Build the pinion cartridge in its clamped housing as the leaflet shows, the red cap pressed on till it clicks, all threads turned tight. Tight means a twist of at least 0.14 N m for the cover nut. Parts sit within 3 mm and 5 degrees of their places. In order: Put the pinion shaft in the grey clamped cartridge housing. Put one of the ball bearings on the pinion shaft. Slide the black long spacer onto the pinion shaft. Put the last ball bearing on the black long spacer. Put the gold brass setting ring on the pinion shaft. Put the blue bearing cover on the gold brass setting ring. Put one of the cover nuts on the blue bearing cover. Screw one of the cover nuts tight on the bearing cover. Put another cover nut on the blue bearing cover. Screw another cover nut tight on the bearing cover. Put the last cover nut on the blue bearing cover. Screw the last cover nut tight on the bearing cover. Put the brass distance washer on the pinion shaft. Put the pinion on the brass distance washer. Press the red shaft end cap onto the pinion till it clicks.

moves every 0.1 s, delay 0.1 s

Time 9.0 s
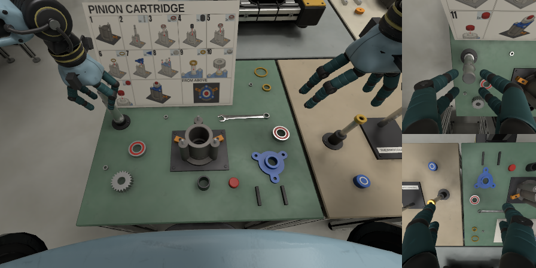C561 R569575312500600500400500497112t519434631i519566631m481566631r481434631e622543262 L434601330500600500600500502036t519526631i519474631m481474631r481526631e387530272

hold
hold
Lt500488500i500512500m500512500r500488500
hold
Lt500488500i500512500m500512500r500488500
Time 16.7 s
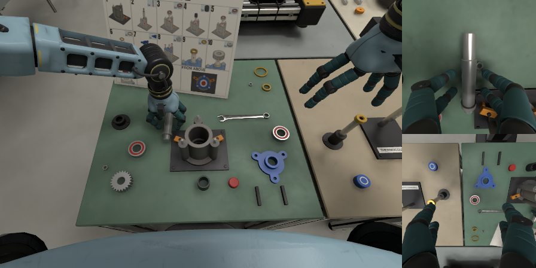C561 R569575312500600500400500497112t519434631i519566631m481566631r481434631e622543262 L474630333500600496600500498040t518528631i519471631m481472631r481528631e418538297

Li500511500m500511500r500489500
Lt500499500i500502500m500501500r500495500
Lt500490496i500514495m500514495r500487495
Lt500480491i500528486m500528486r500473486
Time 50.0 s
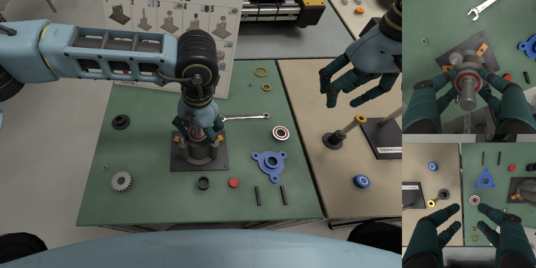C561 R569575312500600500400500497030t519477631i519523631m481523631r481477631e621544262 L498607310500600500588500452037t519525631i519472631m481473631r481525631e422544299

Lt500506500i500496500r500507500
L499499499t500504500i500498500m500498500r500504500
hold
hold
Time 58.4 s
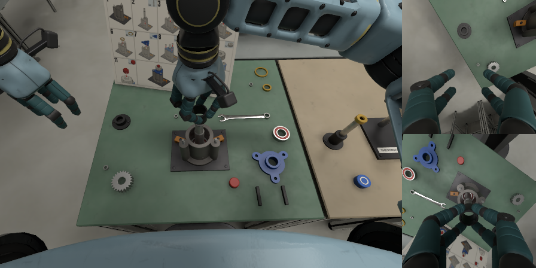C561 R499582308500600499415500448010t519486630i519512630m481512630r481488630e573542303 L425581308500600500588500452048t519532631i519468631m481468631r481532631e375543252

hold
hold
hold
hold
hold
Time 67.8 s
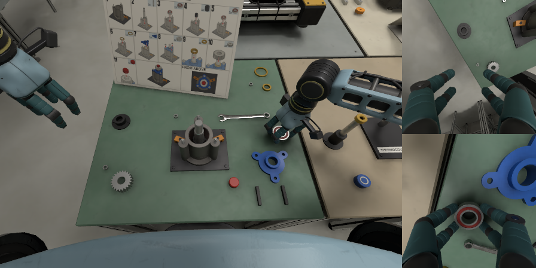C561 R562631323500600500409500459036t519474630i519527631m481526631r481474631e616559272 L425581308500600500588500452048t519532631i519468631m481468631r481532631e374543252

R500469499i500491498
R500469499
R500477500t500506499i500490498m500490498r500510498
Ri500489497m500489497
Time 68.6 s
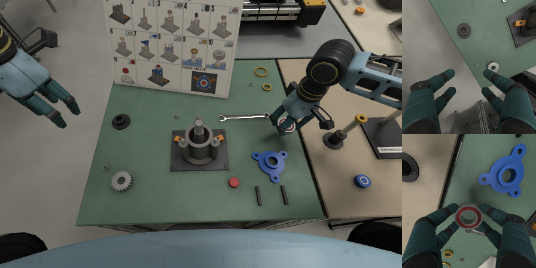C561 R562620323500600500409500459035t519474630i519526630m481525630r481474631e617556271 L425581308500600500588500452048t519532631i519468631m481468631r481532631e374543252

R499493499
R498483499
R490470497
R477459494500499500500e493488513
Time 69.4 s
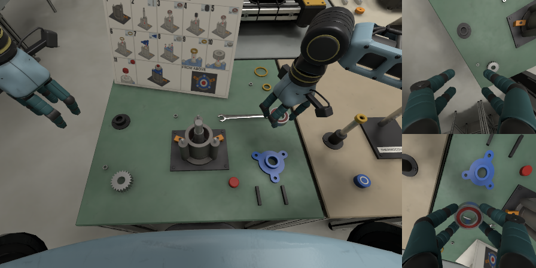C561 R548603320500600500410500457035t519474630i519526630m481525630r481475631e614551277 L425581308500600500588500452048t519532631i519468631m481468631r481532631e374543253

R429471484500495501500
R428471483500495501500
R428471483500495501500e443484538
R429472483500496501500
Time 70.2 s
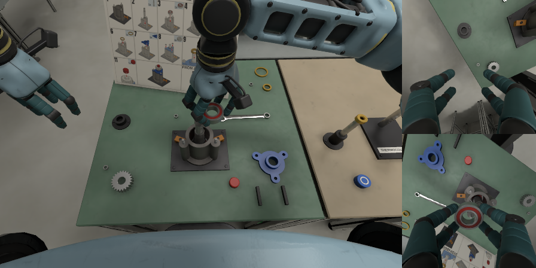C561 R506587311501600500414500449035t519474630i519526630m481525630r481475631e580544301 L425581308500600500588500452048t519532631i519468631m481468631r481532631e375543252

R486512496
hold
hold
hold
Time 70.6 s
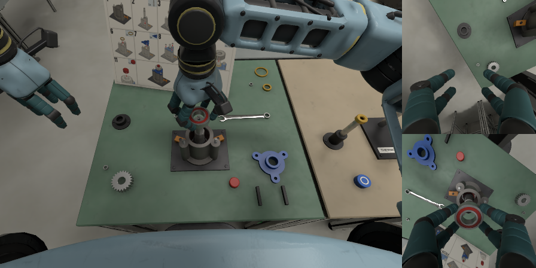C561 R498589310500600499415500448035t519474630i519526630m481525630r481475631e574545303 L425581308500600500588500452048t519532631i519468631m481468631r481532631e375543252

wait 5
Rt500506499
R502499499
hold
hold
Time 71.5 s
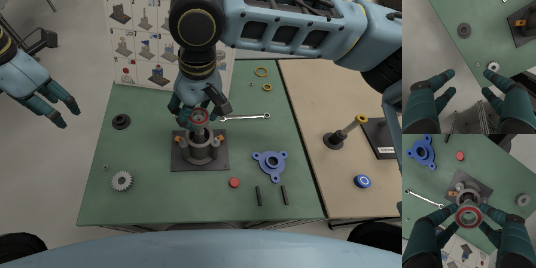C561 R498589310500600500415500448035t519474630i519526630m481525630r481474631e574545303 L425581308500600500588500452048t519532631i519468631m481468631r481532631e375543252

R502500498
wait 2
R501499499
R501504499
R502512499
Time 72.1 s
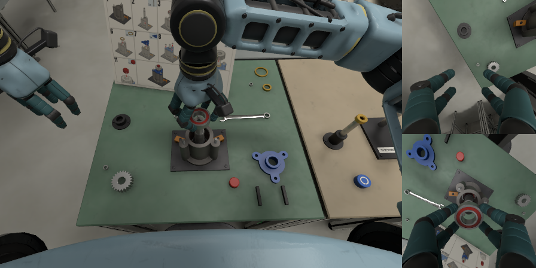C561 R498589309500600500415500448035t519474630i519526630m481525630r481474631e574545303 L425581308500600500588500452048t519532631i519468631m481468631r481532631e375543252

R502522498
R502528499
R502531499
R501532499
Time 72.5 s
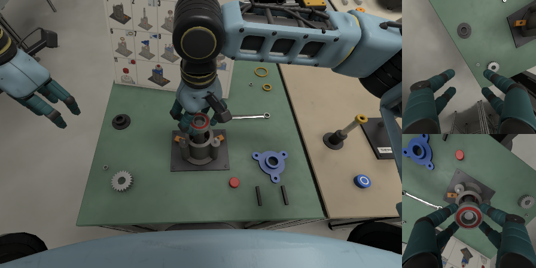C561 R499595309500600500415500448035t519474630i519526630m481525630r481474631e575548303 L425581308500600500588500452048t519532631i519468631m481468631r481532631e375543252

R501529499
R501523498
R501515498
hold
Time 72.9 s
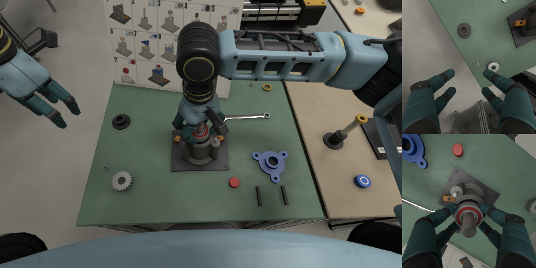C561 R499605309500600499415500447035t519474630i519526630m481525630r481475631e575553303 L425581308500600500588500452048t519532631i519468631m481468631r481532631e375543252

R501502499
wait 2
Rt500503500i500495499m500494499r500505499
Rt500499500i500499500m500499500r500499500
Rt500498500i500502500m500502500r500498500
Rt500496500i500504500m500504500r500496500
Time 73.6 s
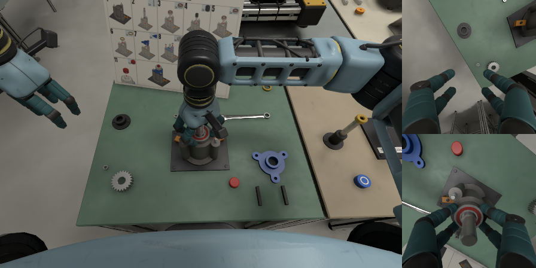C561 R499607309500600500415500448036t519474631i519526630m481525631r481474631e575554303 L425581308500600500588500452048t519532631i519468631m481468631r481532631e375543252

Ri500504500m500504500
hold
Rm500503500r500498500
Rt500498500r500498500
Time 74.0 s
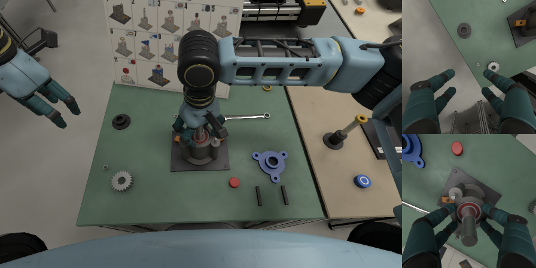C561 R499607309500600500415500448044t519470631i519530630m481529631r481470631e575554303 L425581308500600500588500452048t519532631i519468631m481468631r481532631e375543252

Ri500501500
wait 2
R501487499e499490501
R501474499 Le500498500
R503458499i500501500
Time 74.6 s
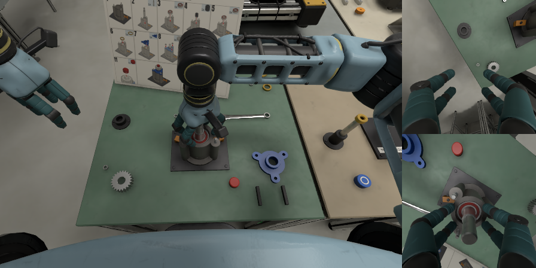C561 R499605309500600500415500448046t519468631i519531630m481531631r481469631e575553303 L425580308500600500588500452048t519532631i519468631m481468631r481532631e375542252

R508450499
R525458500
R544470501500500500500
R563481502
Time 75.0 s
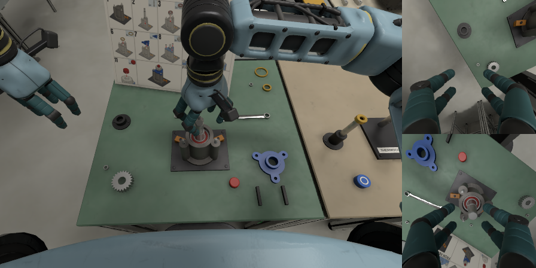C561 R503591309500600500415500448047t519468631i519532630m481531631r481469631e577546302 L425581308500600500588500452048t519532631i519468631m481468631r481532631e375542252

R576487502
R583489502
R585490501
R586490501
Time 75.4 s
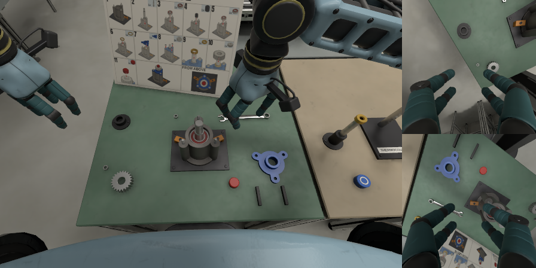C561 R526587311499600500415499448047t519468631i519532630m481531631r481469631e597545293 L425581308500600500588500452048t519532631i519468631m481468631r481532631e375542252

R585490501
R584489502
R580490501
R567492501
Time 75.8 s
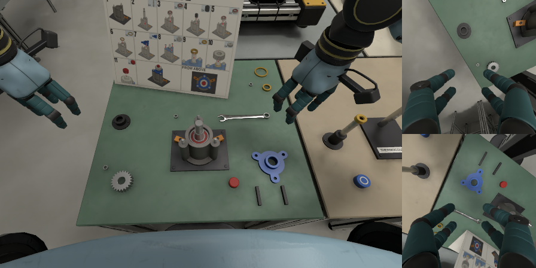C561 R553583312498600500415499447047t519468631i519532630m481531631r481469631e616546274 L425581308500600500588500452048t519532631i519468631m481468631r481532631e374542252

R550494500
R530496500
hold
hold
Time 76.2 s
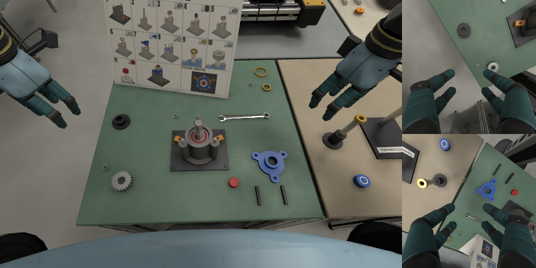C561 R569581312499600500415499447047t519468631i519532630m481531631r481469631e622547261 L425581308500600500588500452048t519532631i519468631m481468631r481532631e374542252

R501500499
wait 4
R499500499
hold
hold
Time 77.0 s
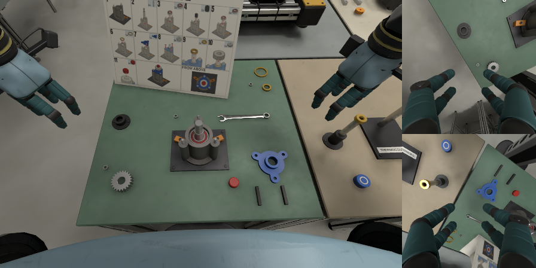C561 R570581312500600500415500448047t519468631i519532630m481531631r481469631e623547260 L425581308500600500588500452048t519532631i519468631m481468631r481532631e374542252

hold
B501500500
B508500500
B521500500
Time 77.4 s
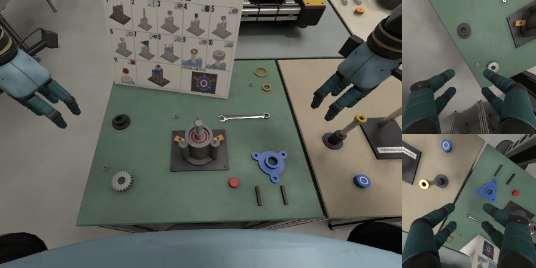C561 R570581312500600500415500448047t519468631i519532630m481531631r481469631e623547261 L425581308500600500588500452048t519532631i519468631m481468631r481532631e374542252

B533500500
B538500500
B534500500
B522500500
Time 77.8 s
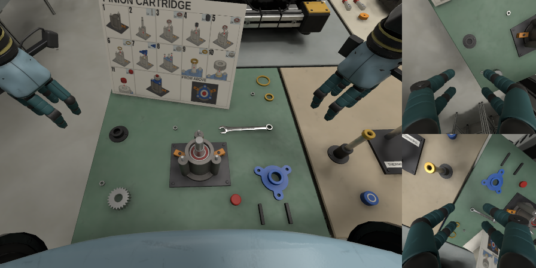C561 R570581312500600500415499448047t519468631i519532630m481531631r481469631e623547258 L425581308500600500588500452048t519532631i519468631m481468631r481532631e375542250

hold
hold
hold
hold
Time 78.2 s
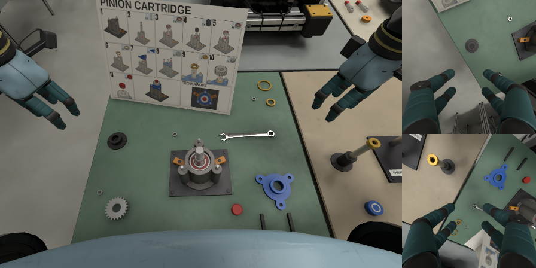C561 R570581311500600500415500448047t519468631i519532630m481531631r481469631e623546259 L425581307500600500588500452048t519532631i519468631m481468631r481532631e374542251

hold
hold
hold
hold
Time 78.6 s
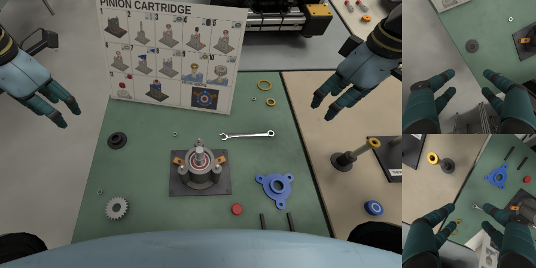C561 R569581312500600500415499448047t519468631i519532630m481531631r481469631e623547260 L425581308500600500588500452048t519532631i519468631m481468631r481532631e374542252

hold
hold
hold
L498504507503500495500
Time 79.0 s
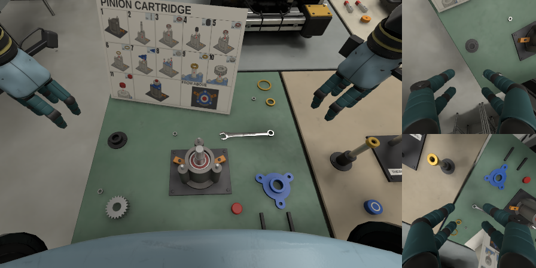C561 R570581312499600500415500448047t519468631i519532630m481531631r481469631e623547261 L425581308500600500588500452048t519532631i519468631m481468631r481532631e374542253

L497509515506500490500
L494517526510501482500
L493522535513501477500
L491526541515501474500
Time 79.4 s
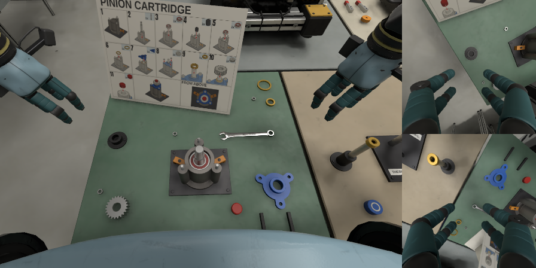C561 R569581312499600500415499448047t519468631i519532630m481531631r481469631e622547261 L424585314513599506587492452048t519532631i519468631m481468631r481532631e374544250

L490527544516501473500
L490527544517501472500
L490527544518501472500
L490527544518500472500
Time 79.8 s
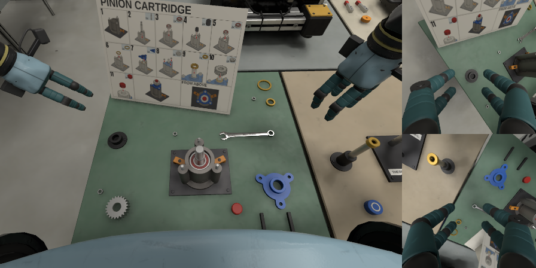C561 R570581312499600500415499448047t519468631i519532630m481531631r481469631e623547260 L423593328543588521581473447048t519532631i519468631m481468631r481532631e373547245

L490528545518500472500
L490529545518499472500
L490529546518499473500
L490530547518498474500
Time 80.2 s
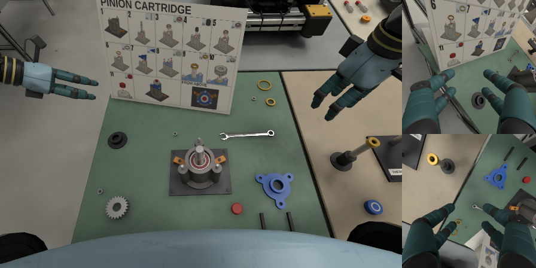C561 R570581312500600500415500448047t519468631i519532630m481531631r481469631e623547260 L421602343568565534569459440049t519532631i519468631m481468631r481532631e373551249

L493530548517498475500
L498531549514498480500e529535552
L504529548511498485500
L507524540
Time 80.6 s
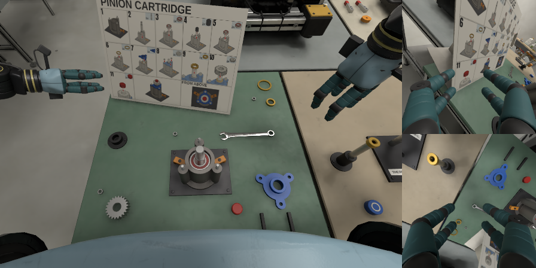C561 R570581312500600500415500448047t519468631i519532630m481531631r481469631e623547260 L419610357581541542558453434049t519532631i519468631m481468631r481532631e379560263

L509518530
L507510517
L504504508
hold
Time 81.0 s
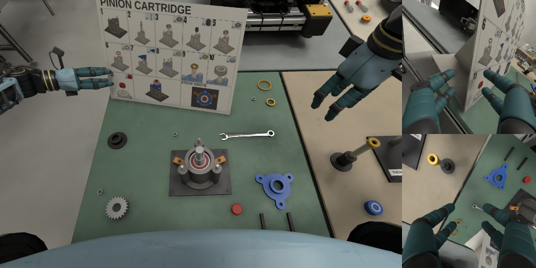C561 R570581312500600500415500448047t519468631i519532630m481531631r481469631e623547260 L421617369583532545555452432049t519532631i519468631m481468631r481532631e390568275

hold
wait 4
L499499499
hold
hold
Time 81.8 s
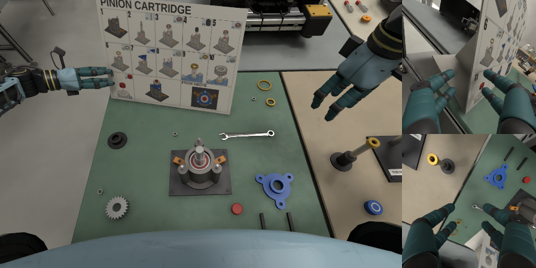C561 R570581312500600500415500448047t519468631i519532630m481531631r481469631e623547260 L421617370583532545556453432049t519532631i519468631m481468631r481532631e390568276

L500499499
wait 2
L507499498
L514499497
L519499495
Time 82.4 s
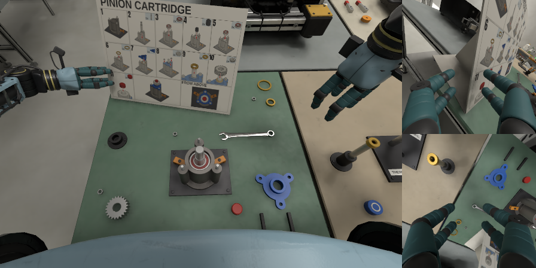C561 R570581312500600500415500448047t519468631i519532630m481531631r481469631e623547260 L421617370583532545556453432049t519532631i519468631m481468631r481532631e390568276

L521499495
L522499494
L521499494
L516499492
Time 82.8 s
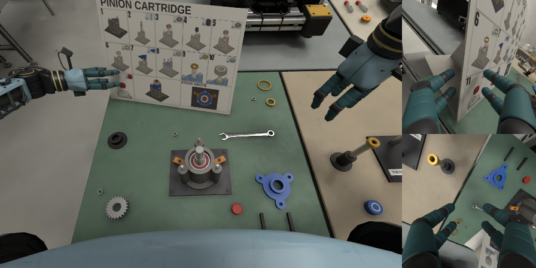C561 R570581312500600500415500448047t519468631i519532630m481531631r481469631e623547260 L428617369583532545556453432049t519532631i519468631m481468631r481532631e388568274

L510499489500499500500
L505498487500498500500
L502498485500497499500
L501498485
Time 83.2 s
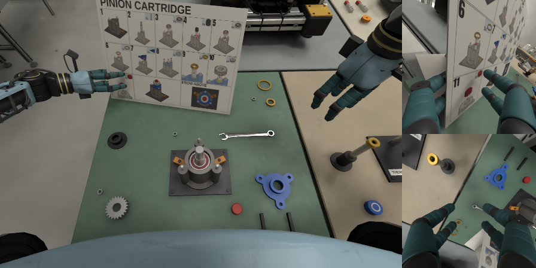C561 R570581312499600500415499448047t519468631i519532630m481531631r481469631e623547260 L432617366582533546557453433049t519532631i519468631m481467631r481532631e385567271

L500498485500497500500
L500498485m500501500
L500498485500497500500
L500498485
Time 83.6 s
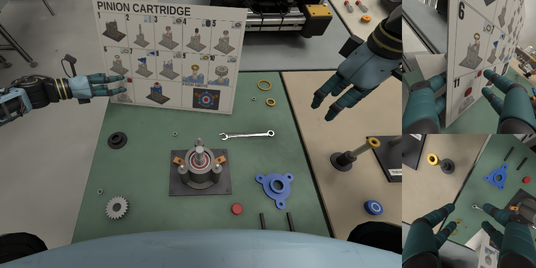C561 R570581312499600500415499448047t519468631i519532630m481531631r481469631e623547260 L432617362581532549559452434049t519532631i519468631m481467631r481532631e382565265

L500498485500497500500
L500498485
L500499485500497500500
L500499485
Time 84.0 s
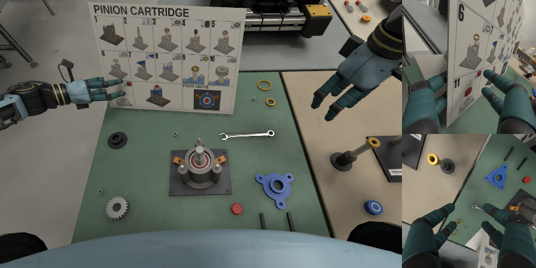C561 R570581312499600500415499448047t519468631i519532630m481531631r481469631e623547260 L432616357579532551561453436049t519532631i519468631m481468631r481532631e379564260

L501499486500498499500
L500499490m500501499
L500499494500499500500
hold
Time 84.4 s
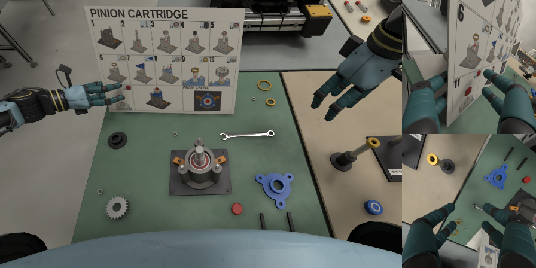C561 R570581312500600500415499448047t519468631i519532630m481531631r481469631e623547260 L432616353578532554562452438049t519532631i519468631m481468631r481532631e377563256

L500499499
hold
hold
L500499494500498500500m500500501
L500499488500495500500
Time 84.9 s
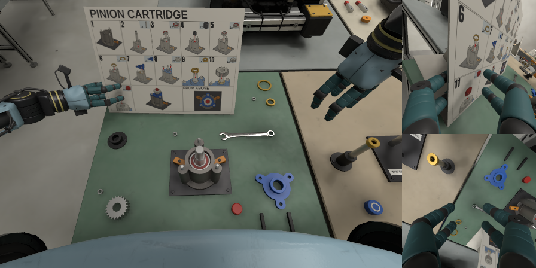C561 R570581312500600500415500448047t519468631i519532630m481531631r481469631e623547260 L432616352578532554563452438049t519532631i519468631m481468630r481532631e377563256

L500499483500493501500
L500500481500492501500
L501500481500492501500
L500500481500493500500
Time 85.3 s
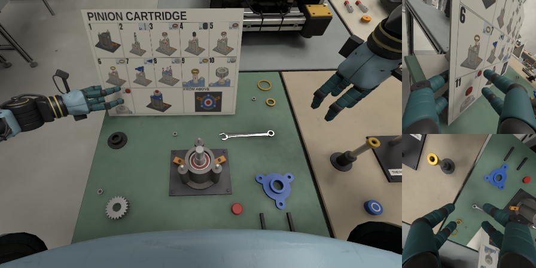C561 R570581312500600500415499448047t519468631i519532630m481531631r481469631e623547260 L432616348574533559567453443049t519532631i519468631m481468631r481532631e375561251

L501499482500493500500
L499499484500494500500
L497501492501495501500e500509486
L494503499e501510492
